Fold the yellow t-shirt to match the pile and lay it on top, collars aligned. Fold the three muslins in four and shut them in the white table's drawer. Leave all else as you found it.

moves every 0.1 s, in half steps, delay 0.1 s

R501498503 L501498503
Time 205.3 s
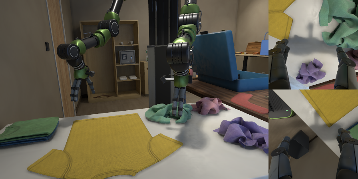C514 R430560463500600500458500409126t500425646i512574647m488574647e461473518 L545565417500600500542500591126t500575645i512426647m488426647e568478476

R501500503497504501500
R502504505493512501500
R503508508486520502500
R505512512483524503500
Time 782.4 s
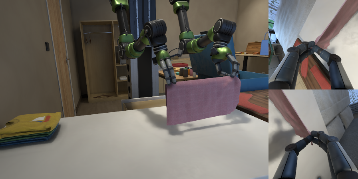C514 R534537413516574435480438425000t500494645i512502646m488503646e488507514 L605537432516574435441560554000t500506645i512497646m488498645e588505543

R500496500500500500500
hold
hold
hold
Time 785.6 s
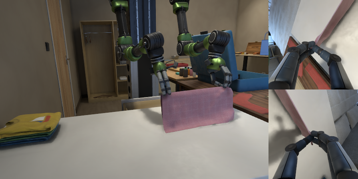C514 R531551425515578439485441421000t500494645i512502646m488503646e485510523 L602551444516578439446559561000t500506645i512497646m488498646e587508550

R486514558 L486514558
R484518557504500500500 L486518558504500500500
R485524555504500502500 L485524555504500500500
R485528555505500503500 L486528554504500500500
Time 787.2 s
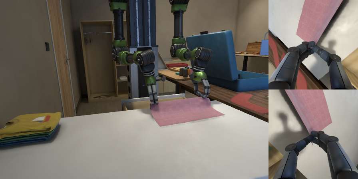C514 R522574461512587451486453413000t500494645i512502646m488503646e473512549 L593574479512586451444547569000t500506645i512497646m488498645e581512579

R489528539508500502500 L491528540508500502500
R490524537506500501500 L490526537506500501500
R491524536506500501500 L491524536506500501500
R492522534506500501500 L492522534506500501500
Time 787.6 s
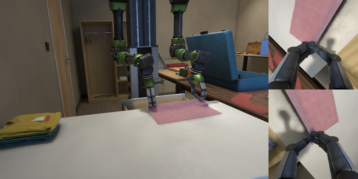C514 R520579468511589455487457411000t500494645i512502646m488504646e471511552 L591579486512589455444543571000t500506645i512497646m488498646e580512583

R494514521 L495514522
R496506512
hold
hold
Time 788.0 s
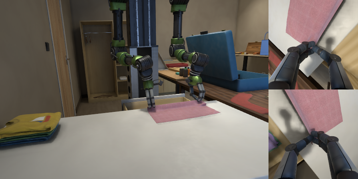C514 R519582472511590457487459410000t500494645i512502646m488504646e470511554 L590582490511590457444541572000t500506644i512497646m488498646e580512585

hold
Rt500519489i500485492m500486492 Lt500481489i500516492m500513493
Rt500505496i500499497m500499497 Lt500495496i500502497m500500498
Rt500489500i500512500m500513500 Lt500511500i500488499m500487500
Rt500483501i500518500m500514500 Lt500517501i500484500m500483501
Rt500481502i500520501m500518502 Lt500519502i500481501m500481501
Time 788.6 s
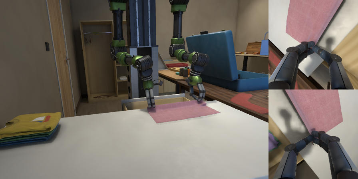C514 R519582472511590458487459410000t500493643i512505645m488506645e470511554 L590582490511590457444541572000t500507643i512494645m488494645e580512585

Rt500490501i500512501m500510501 Lt500510501i500489501m500489501
Rt500497501i500505501 Lt500503500m500496500
Rt500501500
Ri500499500
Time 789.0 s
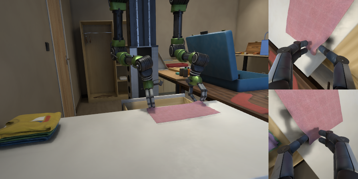C514 R519582472511590458487459410029t500476645i512523647m488522646e470511554 L590582490511590457444541572029t500524645i512478646m488478646e580512585

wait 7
R494494520 L494494520501500503500
R492488534502502501500 L491488536
R493476537504508500500 L489478539504492506500
R496466525507516495500 L491468527504482509500
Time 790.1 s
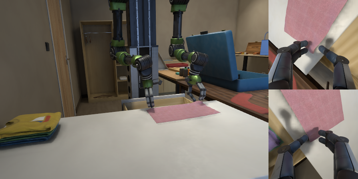C514 R518581475510590458486459410028t500477645i512522647m488522646e469510556 L590581493510590458443540572029t500524645i512478646m488478646e579511588

R498460513511522492500 L493460514504474513500
R498458504512526490500 L495456506506472514500
R501462498513528491500 L493460501506470514500
R504466493513530493500 L492466498506468514500
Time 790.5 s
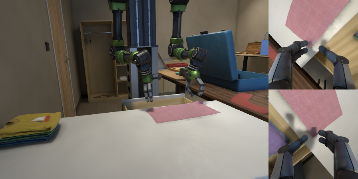C514 R518574477509592462472466410028t500477645i512522647m488522646e468510559 L588574496509592462430533563029t500524645i512478646m488478646e579511590

R507470481514532494500 L487472495506466514500
R512474468516532495500 L484474496506466514500
R518476455517534493500 L479476492506464514500
R524478445517534493500 L478478491506464514500
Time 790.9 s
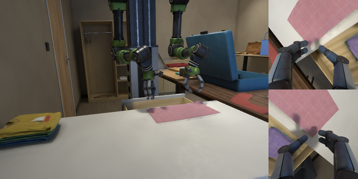C514 R519569473506595470454476415028t500477645i512522647m488522646e471511555 L586569495508594468415524548029t500524645i512478646m488478646e579511589

R527480438517536493500 L474482489506464514500
R531484435516536495500 L471484490506464514500
R532488438518536496500 L471488487506462514500
R534492443518534496500 L469492486507462513500
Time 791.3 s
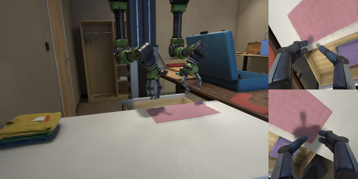C514 R525566462504598479435487425028t500477645i512522647m488522646e477512542 L581565493507596474405514528029t500524645i512478646m488478646e579511588

R542496449517534497500 L467496485507464513500
R550498451518534500500 L464500482505464512500
R559500456517534502500 L461500480504466509500
R566500459517534502500 L458502476504466509500
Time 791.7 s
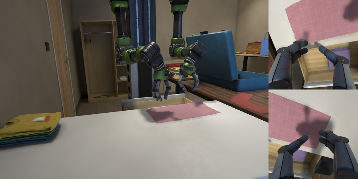C514 R532565453501600490420495440028t500477645i512522647m488522646e482511529 L575565490505598479400506505029t500524645i512478646m488478646e580512587

R570500468517534502500 L456502475504466509500
R570500477515532501500 L455502477504468509500
R566502489513528500500 L455502477505472507500
R564504499509526500500 L457504478504474506500
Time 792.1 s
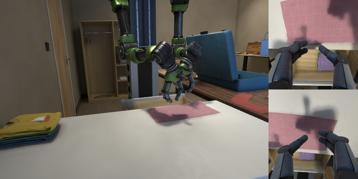C514 R545566447498600501410499457028t500477645i512522647m488522646e489508517 L568566485504599484401502485029t500524645i512478646m488478646e581512584

R563506505507522499500 L457506478504478506500
R563510509504520500500 L456510480504480505500
R562512511504516502500 L455512479504484505500
R557512511502514501500 L458512481504486505500
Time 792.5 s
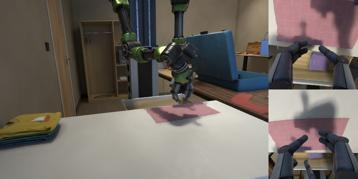C514 R556567448498600506405500470028t500477645i512522647m488522646e494506513 L560567481503599488404500471029t500524645i512478646m488478646e581512580

R538508508500510500500 L472508488503490504500
R519504507
hold
hold
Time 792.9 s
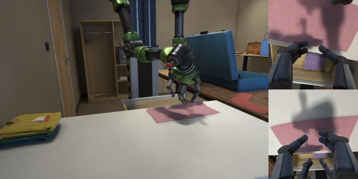C514 R563569449498600507403500476028t500477645i512522647m488522646e498505512 L555569479502599490406498466029t500524645i512478646m488478646e581512577

hold
R497512501 L499514502
R497528501 L500530500503500499500
R499538502 L500540500
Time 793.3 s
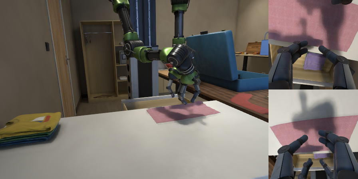C514 R563570449498600507403500476028t500477645i512522647m488522646e497505512 L555570479502599490406498466029t500524645i512478646m488478646e581512577

R500540500 L500540500
R499540502 L500542500502500501500
R499540502 L500542500502500501500
R499542502 L500542500
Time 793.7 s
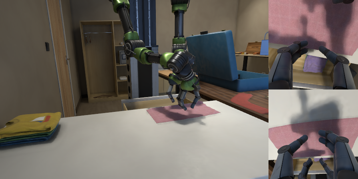C514 R563578449498600507403500475028t500477645i512522647m488522646e498504511 L555578479502600492406499466029t500524645i512478646m488478646e581512575

R499538502499500497500 L500538500503500499500
R499526502 L499526502
R497512501498500499500
L499502502
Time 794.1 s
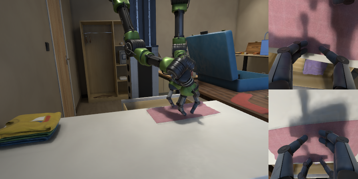C514 R563584449499600507403501476028t500477645i512522647m488522646e499503510 L555584479502600493406500466029t500524645i512478646m488478646e581512573

R499498502
hold
hold
R499502502 L500502500
R499504502 L500504500
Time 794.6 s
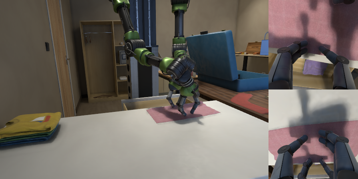C514 R563584449499600506403500476028t500477645i512522647m488522646e499503510 L555584479502600493406500466029t500524645i512478646m488478646e581512573

R499506502 L499504502
R499508502 L499504502
R499508502 L499506502
R499508502 L499506502
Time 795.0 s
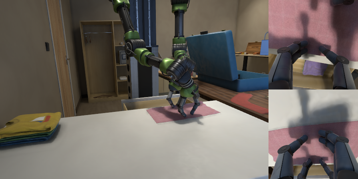C514 R562586449499600506403500475028t500477645i512522647m488522646e499503509 L555585479502600493406500466029t500524645i512478646m488478646e581512573

R499506502 L500506500
R500508504 L500506500t500496499i500503499m500502500
R500508504 Lt500495499i500504499m500503500
Ri500501501 Lt500495499i500504499m500503500
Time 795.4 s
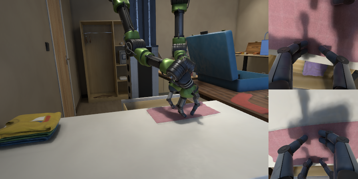C514 R563586449499600506403500476028t500477645i512522646m488522646e500503509 L555586479502600493406500466026t500522645i512479646m488479646e581512572

hold
Lt500499500i500501500
Lt500501501
Rt500504500i500497501m500496500 Lt500499500i500501500m500502500
R498506504i500496501m500495500 Lt500492497i500507498m500507498
Rt500504500 L499504502t500483493i500513496m500514496
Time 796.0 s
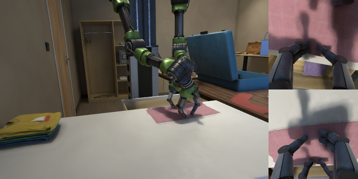C514 R563586449498600506403500476027t500478645i512522646m488521646e500503509 L555586478503600493406500466020t500519645i512482645m488481645e581512572

Rt500504500i500496500m500495500 Lt500481491i500516495m500516495
R497504505t500504500i500496500m500495500 L499502502t500485493i500513495m500513495
Rt500504500i500496501m500495500 L499502502i500510497m500511497
Rt500504500m500495500 L499502502t500490496i500510496
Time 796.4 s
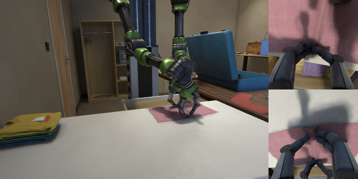C514 R563586449498600506403500476017t500483645i512518646m488515647e500503509 L555587478502600493406500466000t500505639i512492643m488492642e581512572

R498504504t500504500i500497501m500495500 L499504502t500490496i500510496
Rt500505500i500496500m500495500 L499506502t500489495i500510496m500510496
R499506502t500505500i500496500m500495500 Lt500489495i500511496
Rt500505500i500496500m500495500 L499504502m500511496
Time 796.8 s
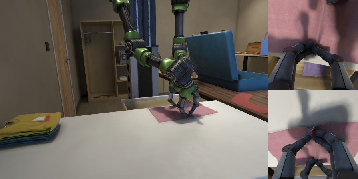C514 R563586449499600506403500476007t500487645i512514646m488510647e499503509 L555587478502600493406500466000t500505640i512493643m488493643e580512572

Rt500505500m500494500
Rt500501500i500496501m500494500 Lt500488494i500511495
Ri500496500m500493499 Li500512495
Ri500495500
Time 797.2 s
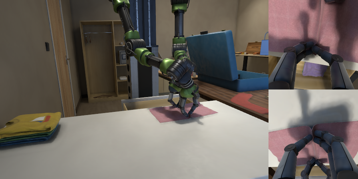C514 R563586449499600506403500475002t500490646i512511647m488506648e500503509 L555587478502600493406500466000t500505640i512493644m488493643e580512572

R498506504i500495500
Ri500495500
Rt500502499i500499500m500498499 Lm500512496
R499504502t500511495i500493497m500491496
Rt500520490i500487493m500485492 Lt500487494
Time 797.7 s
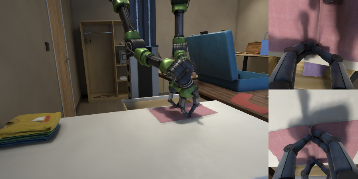C514 R563586449499600506403500475000t500488646i512508647m488503647e499503509 L555587478502600493406500466000t500505640i512494644m488493643e580512572

R499504502t500525486i500482491m500480489
R499504502
Li500513494m500512495
R499504502
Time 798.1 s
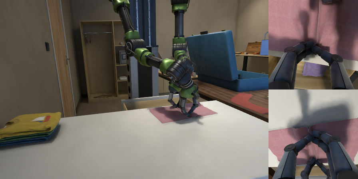C514 R563586449499600506403500475000t500492644i512504645m488502646e500503509 L555587478502600493406500466000t500505641i512493644m488493644e580512572

R499506502 L500504504t500486493
hold
hold
L501506503
hold
R497504501
hold
hold
R499506502 L500504504
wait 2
L500506504
hold
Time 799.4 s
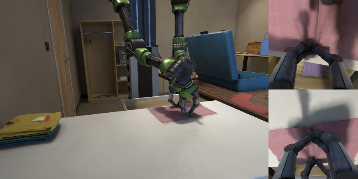C514 R563586449499600506403500475000t500492644i512504645m488502646e500503509 L555587478502600493406500466000t500504641i512493645m488494644e580512572

hold
R497492501 L500492504500502500500
R498478499 L500478504
R500466500 L500466504499502502500
R500458500500502500500 L498458504499502502500m500513494
R500458500 L497458505500504500500
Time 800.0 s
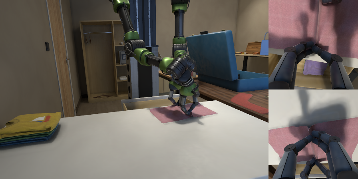C514 R563583449499600507403500475000t500492644i512504645m488502646e499504510 L556583478502600493406499467000t500504641i512493645m488493644e581512573

R500458500 L498460504
R500460500 L500460504498504499500
R501462498 L500462504i500514493
R501474498 L500474504
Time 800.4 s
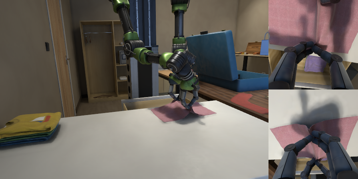C514 R562576449499600507403500476000t500492644i512504645m488502646e498504512 L556576478502600492405499469000t500504641i512493645m488494644e581512574

hold
R500494500
hold
hold
hold
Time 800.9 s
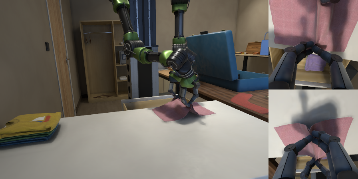C514 R562573449498600507403500476000t500492644i512504645m488502646e497505512 L556573479502600491405499469000t500504641i512493645m488493644e581512575

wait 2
R500482500498500499500 L496484503
R500466500496498498500 L496468503498500499500
R500450500 L496454503496500500500
R499444502495498497500 L498448504494500499500
R499440502495498497500 L497442505494500499500
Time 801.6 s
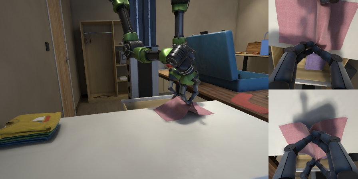C514 R563569449499600506403501475000t500492644i512504645m488502646e497505513 L555569478502600490405499469000t500504641i512493645m488493644e581512575

R500438504493498496500 L497438505495500497500
R501434503495498497500 L497436505495500497500
R500432504495498497500 L497434505495500497500
R498432504496500500500 L497434505492502498500
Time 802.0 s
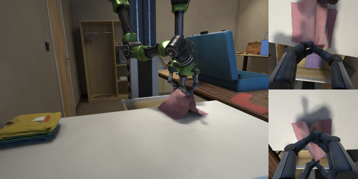C514 R563558450501600502403502474000t500492644i512504645m488502646e495506515 L555558479503599486405499469000t500504641i512493645m488493644e581512577

R497434505495500502500 L496436507492502498500
R499438506495502502500 L497438510492504498500
R498440508496502500500 L497442510494504499500
R498446508496502500500 L497446510494504499500
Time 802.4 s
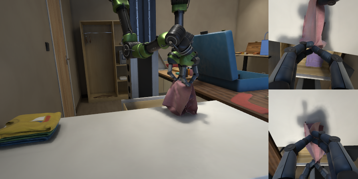C514 R562547451501600499404501474000t500492644i512504645m488502646e495506516 L555547479504598482405498470000t500504641i512493645m488493644e581512578

R497452505496502500500 L495452509
R498468504 L496468507496502498500
hold
hold
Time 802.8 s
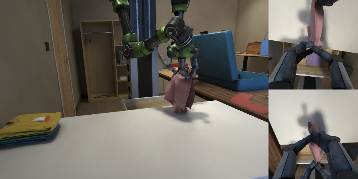C514 R562538452501600497403500475000t500492644i512504645m488502646e495506516 L555538481504598478404498472000t500504641i512493645m488493644e581512579

hold
hold
hold
hold
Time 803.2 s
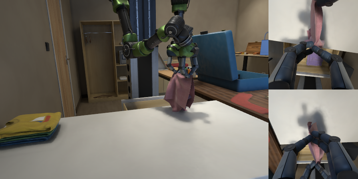C514 R562538452501600497403500475000t500492644i512504645m488502646e496506516 L555538481505597478404498472000t500504641i512493645m488493644e581512579

hold
hold
hold
hold
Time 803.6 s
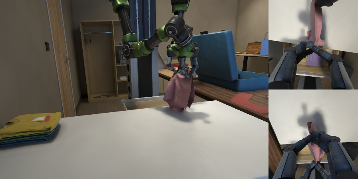C514 R562538452501600497403500475000t500492644i512504645m488502646e496506516 L555538481505597478404498472000t500504641i512493645m488493644e581512579

hold
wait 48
R494510495500500500500 L496512495501500498500
R489524490503500499500 L489526490502500496500
R483534485504500497500 L485536486505500496500
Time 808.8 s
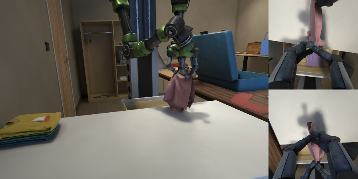C514 R562539451501600497403500474000t500492644i512504645m488502646e496506516 L555539480505598478404499472000t500504641i512493645m488493644e581512578

R480536483505500496500 L480536483505500496500
R473534482505500494500 L474532480505500496500
R469530482504500493500 L470530480503500495500
R461526480502498492500 L461526480503502495500
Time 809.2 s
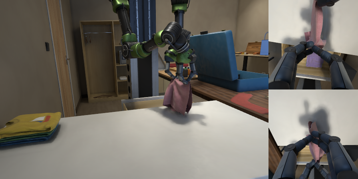C514 R558546448504600501403504474000t500493644i512504645m488502646e494506515 L551545477508598481404503472000t500504641i512493645m488493644e581512575

R455524477503498490500 L456526480505502494500
R451520477503500490500 L450522479505500494500
R449518476505502491500 L448520478505498494500
R447516477505504494500 L445516476505498496500
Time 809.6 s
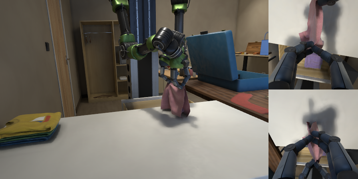C514 R550550444509600503404510474000t500493644i512504645m488502646e490507515 L544550473512598484404507473000t500504641i512493645m488494644e579511568

R446516479505506494500 L444514478505498496500
R445516481505506494500 L443516480503498495500
R444518483506504492500 L442518482504498493500
R446522483506502492500 L443524484504500493500
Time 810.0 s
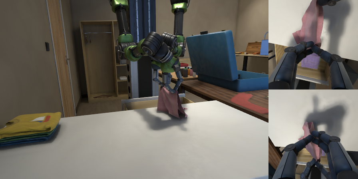C514 R541553440514599506404515477000t500493644i512504645m488502646e487507514 L534553468516598487405512471000t500504641i512493645m488494644e575510561

R447528484505500491500 L445528485503500490500
R449534485503498490500 L448534487503500490500
R451538486503498490500t500521488 L451538486503500490500
R454538485503500490500 L451540486503500490500
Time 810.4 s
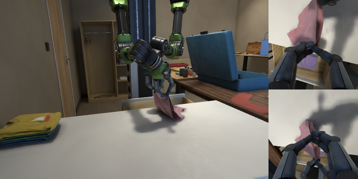C514 R531559437520598509405522478000t500493644i512504645m488502646e484507513 L524559465522597490406518471000t500504641i512493645m488494644e569508554

R455540486502500492500 L453540487503502490500
R457538487505502491500 L454538490504502493500
R458538490505504491500 L456538489505500494500
R458536490507506490500 L458538490505500494500
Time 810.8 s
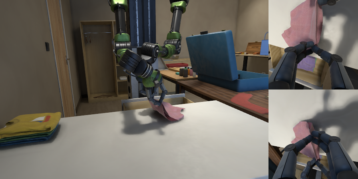C514 R523566434526596512406528479000t500493644i512504645m488502646e481506510 L516566463528596492407525473000t500504641i512494645m488494644e563505547

R460536491507506490500 L460536491505500496500
R463536490507506490500 L462536492505500496500
R466534492505504491500 L463534493504498497500
R466532492503498490500 L465534493502496496500
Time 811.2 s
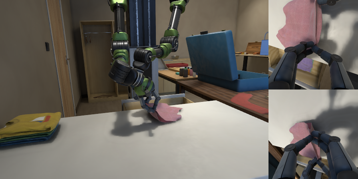C514 R516573432533593515408535483000t500493644i512504645m488502646e479505505 L509573461531595496408529473000t500504641i512494645m488494644e556500540

R468532493503492490500 L469532495497492496500
R470530493502490487500 L471530496495490497500
R473526495502490487500 L472526497495492497500
R483516498 L480518499
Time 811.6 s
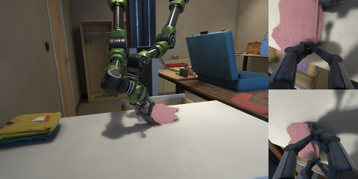C514 R510579431539590518411542480000t500493644i512504645m488502646e476501497 L503579459534594497410531468000t500504641i512494645m488494644e550495534

L491508500498498499500
hold
hold
hold
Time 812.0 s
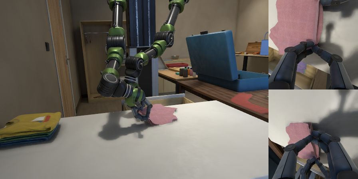C514 R508581430540589520413544479000t500493644i512504645m488502646e474498492 L501581459535594496411532467000t500504641i512494645m488494644e547492532

hold
hold
hold
hold
Lt500490495i500510495m500509496
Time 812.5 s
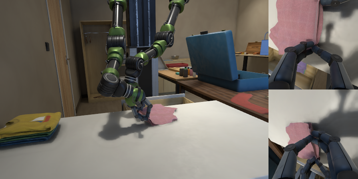C514 R508581430540589520413544479000t500493644i512504645m488502646e474498492 L501581459534594496411531467000t500504641i512494645m488494644e547492532

Lt500503500i500498499m500497499
Lt500518504i500485502m500485502
Lt500522504i500482502m500482502
Li500484502m500484502
Li500492501m500492501
